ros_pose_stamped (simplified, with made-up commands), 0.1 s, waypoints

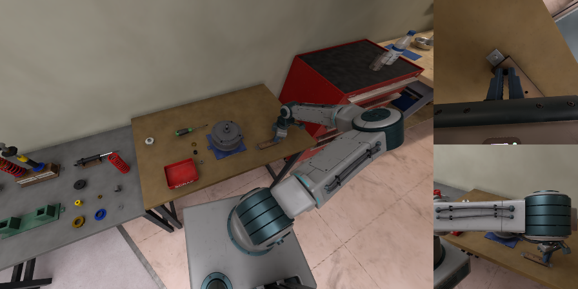R 476 -313 26, 0 1 -100, -90 44 0, 8. Base. Head -12 55. Camera -7 134 796, 55 -12 -82, -22 -98 0
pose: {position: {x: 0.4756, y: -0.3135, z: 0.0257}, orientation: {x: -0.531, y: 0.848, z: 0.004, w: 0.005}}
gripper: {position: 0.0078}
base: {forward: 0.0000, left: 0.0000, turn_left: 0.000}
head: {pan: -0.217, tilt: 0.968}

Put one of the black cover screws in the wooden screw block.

pose: {position: {x: 0.4756, y: -0.3131, z: 0.0223}, orientation: {x: -0.531, y: 0.848, z: 0.004, w: 0.005}}
gripper: {position: 0.0006}
base: {forward: 0.0000, left: 0.0000, turn_left: 0.001}
head: {pan: -0.216, tilt: 0.968}
